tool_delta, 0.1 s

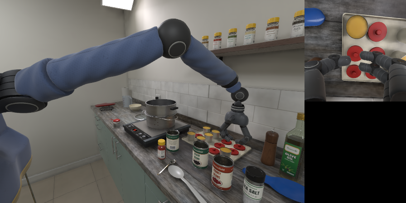R 437 391 689, -1 100 1, -56 -2 83, 18, tips 0 -21 159, 15 19 160, -15 19 160. Base. Camera 468, -1 22 98, 100 3 0

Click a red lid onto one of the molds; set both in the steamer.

R492495502501499502499t500501499i500500500m500500500 B500500500
